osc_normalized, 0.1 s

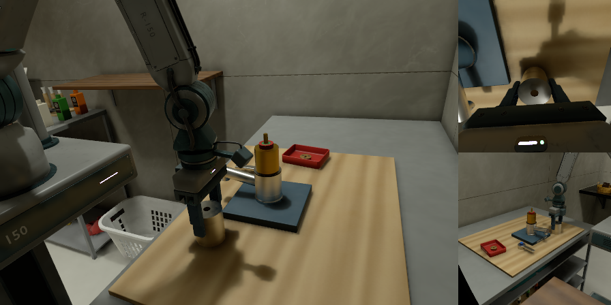R 415 133 55, 0 0 -100, 2 -100 0, 59. Base. Camera 681 -249 392, -43 81 -40, 90 43 -10

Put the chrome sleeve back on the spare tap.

[0.000, 0.002, 0.000, 0.000, 0.000, 0.000, 0.10, 0.000, 0.000, 0.000]
